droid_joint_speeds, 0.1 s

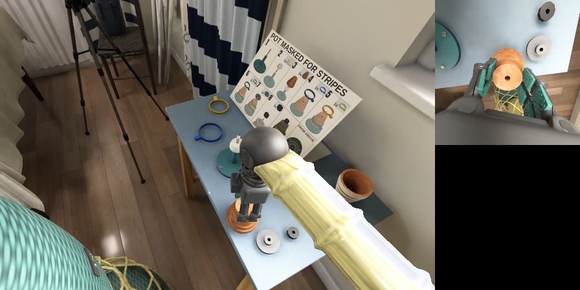R joints 99 44 88 128 98 90 -59, 547 -83 851, -1 -1 -100, -60 -80 1, 52. Torso joints 471. Camera 314 -225 1413, 41 47 -78, 79 -61 4

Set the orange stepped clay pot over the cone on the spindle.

[0.22, -0.03, 0.11, -0.08, 0.29, 0.12, -0.04, 0.62, 0.000]
